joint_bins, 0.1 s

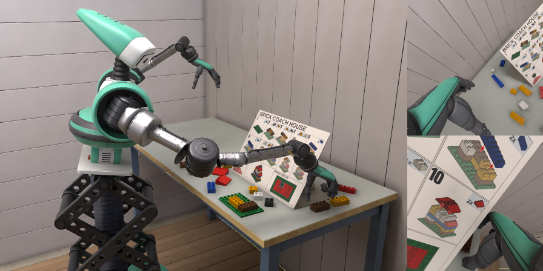R joints 67 35 -48 54 53 -54 5, 710 -325 814, 1 -1 -100, 100 8 1, 77, tips 15 1 124, 23 93 125, 6 93 125, -10 40 66, -21 39 59. L joints 94 82 -52 122 83 -90 39, 448 312 1113, 0 0 -100, -100 -1 0, 96, tips 15 12 123, 21 -106 124, 4 -106 125, -13 -107 122, -28 -104 102. Torso joints 218. Base. Camera 49 -1446 1426, 20 93 -30, 98 -22 -1

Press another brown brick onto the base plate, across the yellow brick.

125 130 128 134 119 125 147 204 128 128 128 128 128 128 128 128 128 128 128 128 128 128 128 128 128 128 128 128 128 128 255 128 128 128 128 128 128 128 128 128 128 128 128 128 128 128 128 128 128 128
